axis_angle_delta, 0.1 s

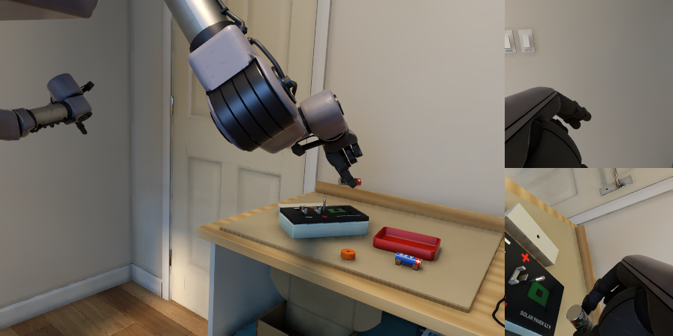R 456 -506 952, 26 -47 -84, 94 32 11, 4, tips 15 32 124, 21 58 125, 5 45 63, -12 43 56, -28 39 51. L 517 407 1004, 61 14 -78, -8 -97 -24, 96, tips 15 12 123, 26 -105 124, 5 -106 125, -16 -106 122, -40 -102 103. Base. Camera -479 -624 1151, 91 36 -20, 37 -93 5

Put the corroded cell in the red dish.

right position: 0.0 -6.2 -2.5; rotation: 0.00 0.00 -1.00 6.0; gripper: 0.0; thumb: 0.3 1.7 -0.6; index: -0.1 -1.6 -0.7; middle: 0.0 0.0 0.0; ring: 0.0 0.0 0.0; little: 0.0 0.0 0.0
left position: 0.0 0.0 0.0; rotation: 0.81 0.04 0.59 0.1
base: 0.0 0.0 0.0
